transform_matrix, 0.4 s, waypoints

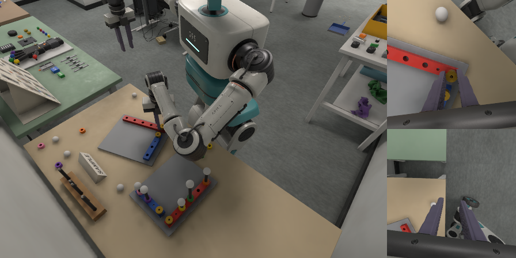R 308 -400 227, 0 0 -100, -97 -23 0, 35. L 311 13 46, 0 0 -100, -94 35 0, 24. Base. Camera 489 645 804, -30 -56 -77, -88 47 0
right matrix: 0.230 -0.973 0.000 0.308 -0.973 -0.230 -0.003 -0.400 0.003 0.000 -1.000 0.227; gripper: 0.035
left matrix: -0.349 -0.937 0.003 0.311 -0.937 0.349 -0.005 0.013 0.003 -0.004 -1.000 0.046; gripper: 0.024
base: 0.000 0.000 0.000

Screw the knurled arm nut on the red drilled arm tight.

right matrix: 0.229 -0.973 0.000 0.308 -0.973 -0.229 -0.002 -0.400 0.003 0.000 -1.000 0.226
left matrix: -0.458 -0.889 0.002 0.311 -0.889 0.458 -0.005 0.012 0.004 -0.004 -1.000 0.046; gripper: 0.020
